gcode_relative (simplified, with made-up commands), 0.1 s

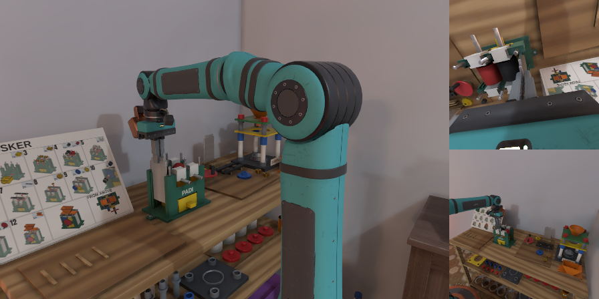R 633 -78 188, 0 0 -100, -6 100 0, 5. Base. Camera -149 453 464, 66 -70 -26, -73 -69 0

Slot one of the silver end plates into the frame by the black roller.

G91 G1 X0.1 Y0.0 Z-8.7 A0.0 B0.0 C0.0 S0.2
